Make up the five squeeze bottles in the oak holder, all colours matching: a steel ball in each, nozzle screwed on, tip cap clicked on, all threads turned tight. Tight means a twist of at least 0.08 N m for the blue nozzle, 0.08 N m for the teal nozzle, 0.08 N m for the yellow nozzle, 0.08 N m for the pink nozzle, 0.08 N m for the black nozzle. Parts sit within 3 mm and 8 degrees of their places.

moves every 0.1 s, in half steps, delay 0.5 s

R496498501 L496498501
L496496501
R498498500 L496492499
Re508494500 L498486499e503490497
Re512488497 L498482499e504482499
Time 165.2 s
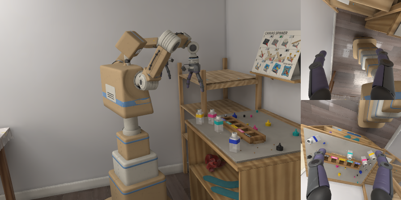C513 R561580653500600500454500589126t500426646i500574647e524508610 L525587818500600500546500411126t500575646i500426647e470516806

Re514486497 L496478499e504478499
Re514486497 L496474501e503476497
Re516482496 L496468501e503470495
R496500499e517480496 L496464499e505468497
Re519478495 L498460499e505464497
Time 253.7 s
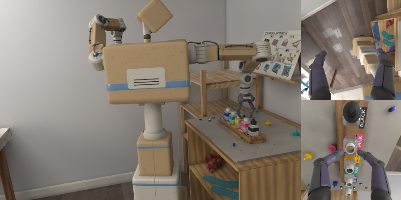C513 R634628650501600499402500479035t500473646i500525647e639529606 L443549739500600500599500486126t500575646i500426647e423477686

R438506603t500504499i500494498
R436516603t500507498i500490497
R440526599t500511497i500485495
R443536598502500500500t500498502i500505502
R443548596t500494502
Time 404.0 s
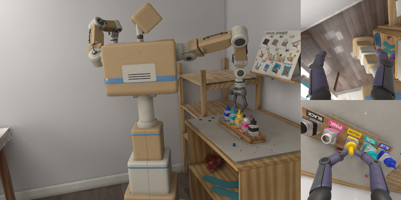C513 R631623666500600500447500585013t500486646i500515646e620509633 L431549788500600500599500487126t500575646i500426647e412477734

R496492497t500509496i500487494
Rt500509496i500487495
hold
hold
hold
hold
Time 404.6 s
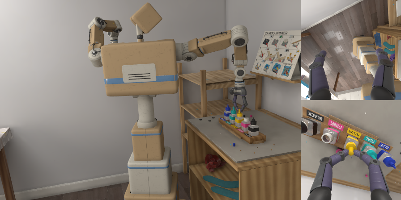C513 R631622666500600500447500585008t500488645i500512646e620509633 L431549788500600500599500487126t500575646i500426647e412477734

hold
hold
hold
hold
hold
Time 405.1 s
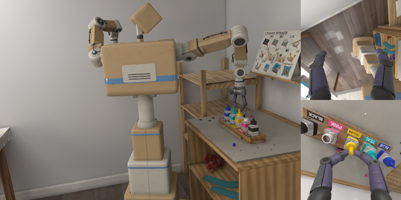C513 R631622666500600500447500585008t500488645i500513646e620509633 L431549788500600500599500487126t500575646i500426647e412477734

hold
hold
R498500498t500506498i500491497
R498502498t500502499i500497499
R498502500t500499500i500501500
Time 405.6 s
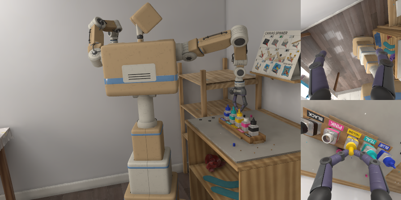C513 R631622666500600500447500585008t500488645i500513646e620509633 L431549788500600500599500487126t500575646i500426647e412477734

Rt500497500i500503500
Rt500496500i500505500
R500494500
R506486509i500502500
R516478525t500498500
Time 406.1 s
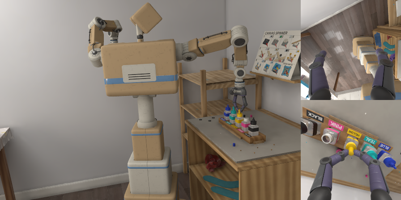C513 R631623666500600500447500585009t500487645i500513646e620509633 L431549788500600500599500487126t500575646i500426647e412477734

R531482550503500496500t500499500
R544492573503500494500t500497500i500502500
R550504593505500493500
R548514602506500491500
R544524604506500489500t500499500
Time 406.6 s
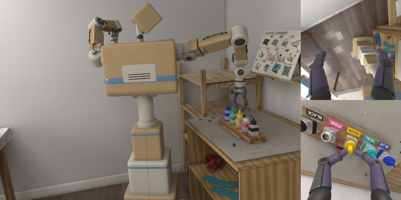C513 R633622667500600500447500585018t500483646i500518646e620509633 L431549788500600500599500487126t500575646i500426647e412477734

R540530605506500487500i500501500
R536538604509500485500
R536542604509500485500
R534546602506500487500t500499500
R533552599506500489500
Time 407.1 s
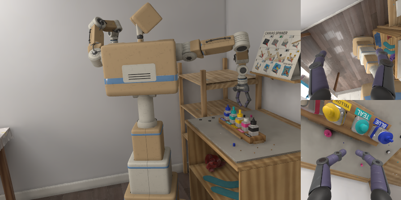C513 R645623690505600504447500585023t500480646i500520646e626518645 L431549788500600500599500487126t500575646i500426647e412477735

R529554587e474562597
R526552572503500494500
R518540546
R508532522
R503514505
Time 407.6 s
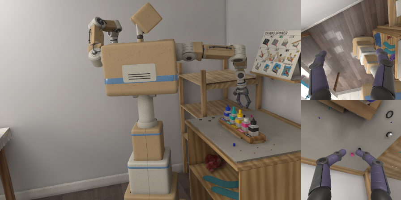C513 R655635718515598509447500585024t500479646i500520646e628536665 L431549788500600500599500487126t500575646i500426647e411477734

R500502498501500496500
hold
hold
hold
hold
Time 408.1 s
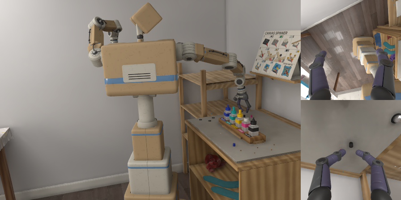C513 R660647732517598511447500585025t500479646i500520646e621548686 L431549788500600500599500487126t500575646i500426647e411477734

R496496497
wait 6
R494512497
R494528497500498500500
R494532497
R496526499t500504500i500496500
R496516497
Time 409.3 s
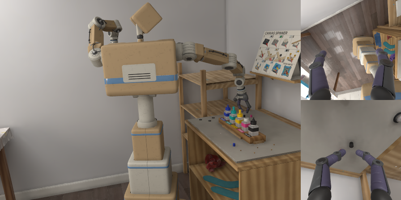C513 R661647732518598511447500585025t500479646i500520646e621549686 L431549788500600500599500487126t500575646i500426647e411477734

Ri500496500
R497498495t500504500i500496500
Rt500504500i500496500
Ri500496500
R495494495t500504500i500496500
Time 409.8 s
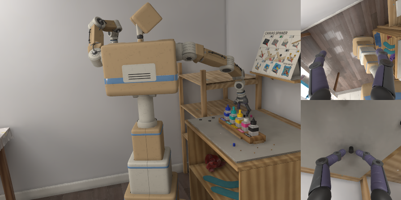C513 R660654732518598511446500584024t500479646i500520646e617554690 L431549788500600500599500487126t500575646i500426647e411477734

R493482484t500504500i500496500
R493468470500504500500t500501500i500497499
R489452449500514500500t500504498i500491496
R484440430502528500500t500508496i500486493
R481434413502546502500
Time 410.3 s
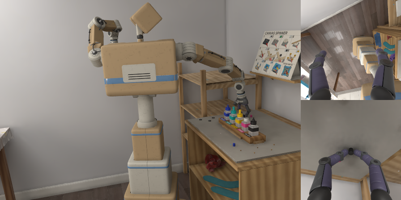C513 R660655732518598511446500584012t500485646i500514646e616555691 L431549788500600500599500487126t500575646i500426647e411477734

R481434405500558502500t500509496i500487495
R478440396500568502500
R477448394500574502500
R477454390500580502500
R478460388500584502500
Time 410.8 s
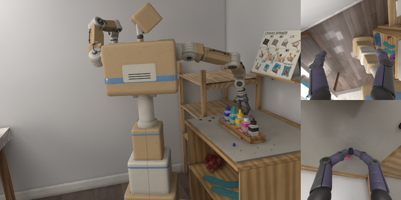C513 R659646722520598509455500590009t500487646i500512646e625546675 L431549788500600500599500487126t500575646i500426647e411477734

R476466386500586502500
R476470388500584502500e491458452
R476472388500582502500e487458451
R474476385500582502500
R475478384498578502500
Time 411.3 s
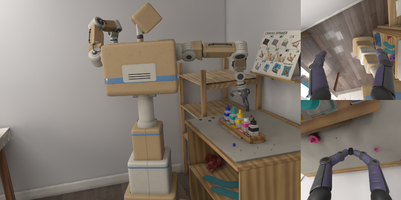C513 R654632696521598497515499599008t500488645i500512646e628528657 L431549788500600500599500487126t500575646i500426647e411477734

R476478386500574500500
R478478386500566500500t500507498i500489496
R476480388500558500500t500506498i500491497
R479484405500540500500t500505498i500492497
R484486422500524502500t500503499i500495498
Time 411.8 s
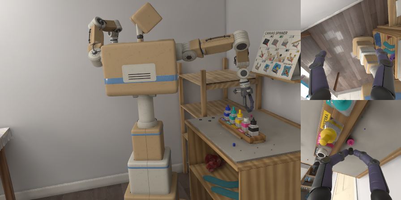C513 R647625665513598484580499560008t500488645i500512646e625515644 L431549788500600500599500487126t500575646i500426647e411477734

R490490445500512502500
R492494464
R495496481
R496498489
hold
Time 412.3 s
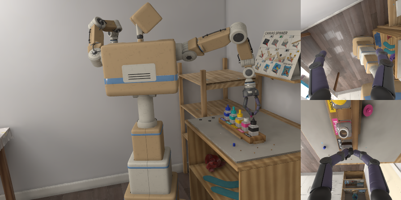C513 R641621637503598480600499509008t500487646i500512646e618504632 L431549788500600500599500487126t500575646i500426647e411477735

hold
hold
hold
hold
hold
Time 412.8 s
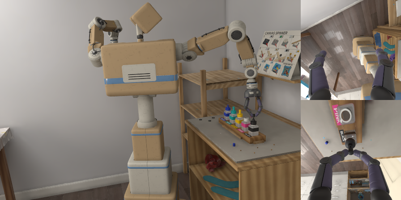C513 R640620628501598479600500504009t500487646i500513646e616502629 L431549788500600500599500487126t500575646i500426647e412477735

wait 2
R496498497
R497500495
R497500495
R496502497
R496504499
R498506500
R498508498
R498506498
R498502498
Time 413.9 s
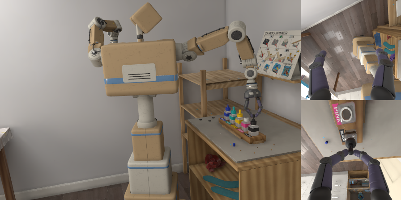C513 R640620628501598479600500504009t500487646i500513646e616502629 L431549788500600500599500487126t500575646i500426647e412477735

hold
hold
Rt500503499i500496499
R498494500t500501500i500499500
Rt500499500i500501500
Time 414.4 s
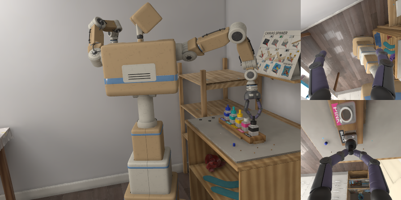C513 R640623628501598479600500504009t500487646i500513646e617504629 L431549788500600500599500487126t500575646i500426647e412477735

R496494497502500498500t500497500i500503500
R496488497512500500500t500496500i500503500
R496480497522500500500t500503499i500496499
R496478497528500501500t500511496i500485494
R494480497526498501500t500505500i500496500
R496486497518498501500t500503501i500498501
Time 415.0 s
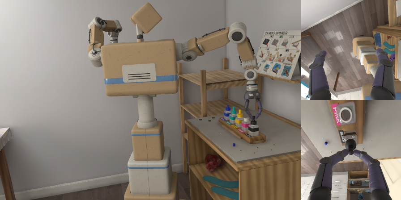C513 R640622628501598480600500504011t500486646i500514647e617504629 L431549788500600500599500487126t500575646i500426647e412477735

Rt500500502i500501503
R498500500t500503501i500498501
R498506500t500504500i500496500
R498510498t500507497i500490496
R498512498t500520488i500471482
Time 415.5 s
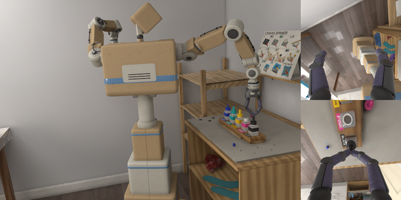C513 R639618628500600499600500505000t500491645i500507645e610500622 L431549788500600500599500487126t500575646i500426647e411477735

R496514497t500522487i500468480
R496518497t500518490i500474485
R494520497t500515492i500479489
R494522497t500516492i500478489
R494524497t500517491i500477488
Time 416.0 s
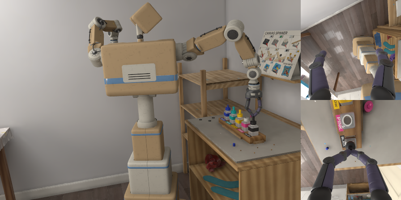C513 R640620628500600500600500505000t500493646i500506646e610501621 L431549788500600500599500487126t500575646i500426647e412477735

R494522497
R496512497500500502500t500518491i500475487
R496500497
R496496497t500512494i500483492
R494494499t500499498i500499498
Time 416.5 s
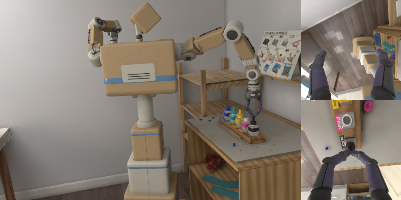C513 R640620628501600500600499504000t500493645i500506645e610502621 L430550788500600500599500487126t500575646i500426647e412477735

R496490499t500489501i500512502
R496486499t500489501i500513502
hold
hold
hold
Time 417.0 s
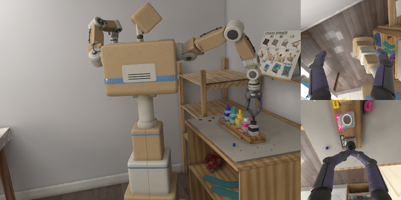C513 R640620628500600500600500505000t500494645i500505645e610501621 L431549788500600500599500487126t500575646i500426647e412477735

hold
R498506498
R498514498
R498520498
R498518498t500505500i500495500
R496512497
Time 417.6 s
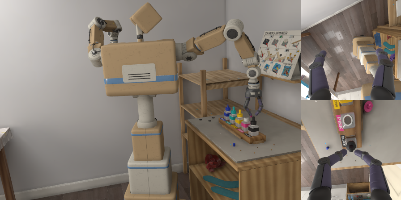C513 R639618628500600500600500504018t500482646i500517647e609500621 L431549788500600500599500487126t500575646i500426647e412477735

R496504497t500505500i500495500
Rt500506500i500495500
Rt500503498i500496498
Rt500506497i500490496
Rt500509495i500484492
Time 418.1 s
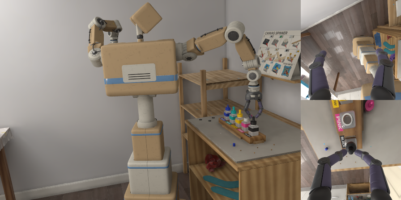C513 R639622628500600500600500505018t500483646i500517647e611503621 L431549788500600500599500487126t500575646i500426647e412477735

R498494498i500485494
R498490498
hold
hold
hold
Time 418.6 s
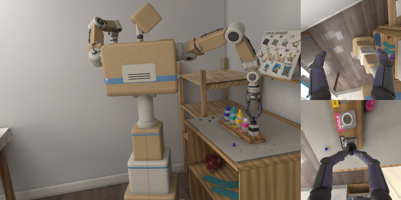C513 R639623628500600500600500504010t500487646i500513647e611504621 L431549788500600500599500487126t500575646i500426647e412477735

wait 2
R498500500t500505498i500493497
R498502500t500499500i500499500
Rt500498500i500502500
R496500497t500496500i500504500
R496498497t500495500i500506500
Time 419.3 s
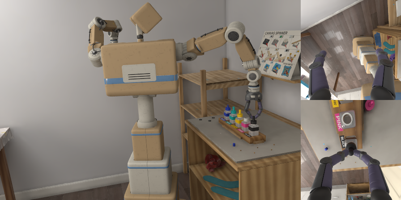C513 R639622628500600500600500505008t500488646i500512646e611503621 L431549788500600500599500487126t500575646i500426647e412477735

R496494499t500495500
R494476501498490502500
R486460499495476503500
R469468494493458505500
R451486489490442508500t500499500i500501500
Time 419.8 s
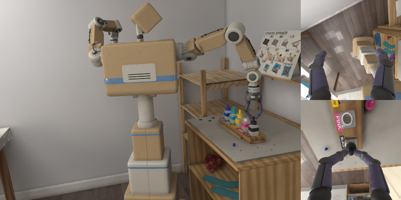C513 R639623628500600500600500504014t500485646i500515646e611504621 L431549788500600500599500487126t500575646i500426647e412477735

R444500482487428514500
R443508475487418518500
R448512472488416520500e519506528
R450512473490416523500e520510526
R452512473491416527500
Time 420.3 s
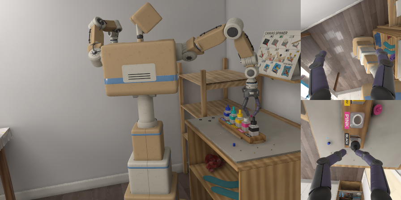C513 R635618627498600495596503527023t500480646i500519647e610498623 L431549788500600500599500487126t500575646i500426647e412477735

R456514474491418529500
R458520474494418531500
R460524474496420534500
R464530477496422536500
R469538482497420540500
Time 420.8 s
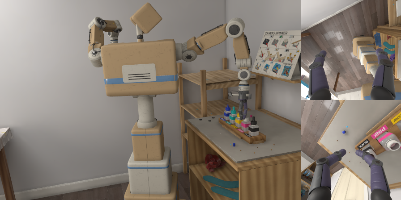C513 R621621621489597480551523583024t500479646i500520647e614497629 L431549788500600500599500487126t500575646i500426647e412477735

R476548487498424542500
R481554491500426545500
R487562496502428545500
R490566498504432543500
R494556499502450533500
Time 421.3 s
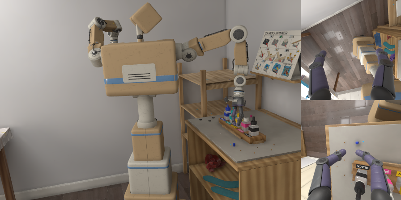C513 R611628614481591464473531591024t500479646i500520647e621506639 L431549788500600500599500487126t500575646i500426647e412477735

R496540499500472520500
R498520500501488508500
hold
hold
hold
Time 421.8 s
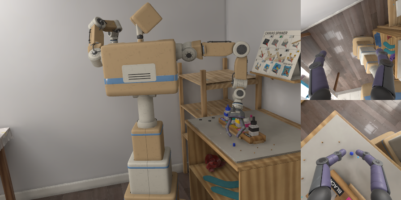C513 R607644612473583450416505554024t500479646i500520647e627528650 L431549788500600500599500487126t500575646i500426647e412477735

hold
hold
R498498498
hold
R498498498
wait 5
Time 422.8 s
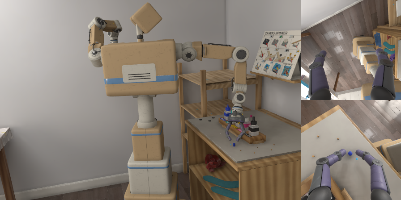C513 R607648612473581448412500547024t500479646i500520647e627535653 L431549788500600500599500487126t500575646i500426647e412477735

R500512498
R500528498500498500500
R498532498
R498526498t500504500i500495500
R498514498
R498504498t500504500i500495500
R498500500t500504500i500495500
Rt500504500i500495500
Rt500504500i500495500
